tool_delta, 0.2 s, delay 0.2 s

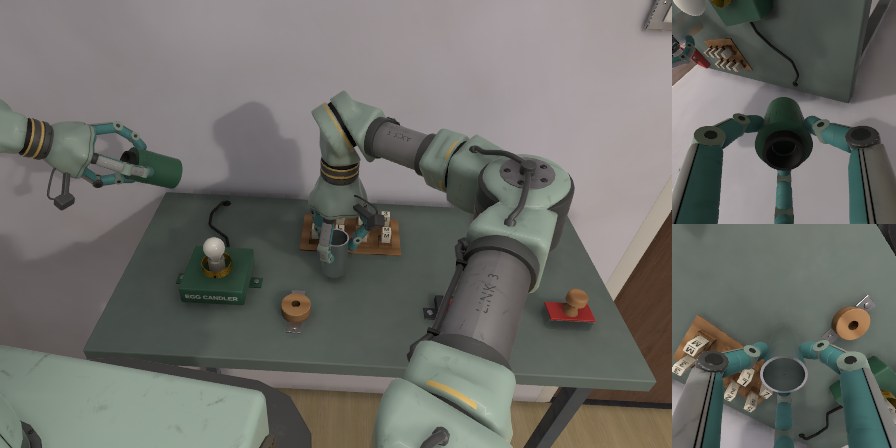R 21 562 609, 0 100 1, -99 0 -16, 40, tips 0 -28 147, 24 14 146, -24 14 146. L -338 478 715, 66 57 49, -63 77 -6, 52, tips 0 34 146, 30 -17 146, -29 -17 146. Camera 641, 3 64 76, 100 -4 0

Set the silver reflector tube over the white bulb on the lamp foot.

R498526411500500500485t500512496i486491494m512492495 L500500499500500500485t501475491i470520484m526516487
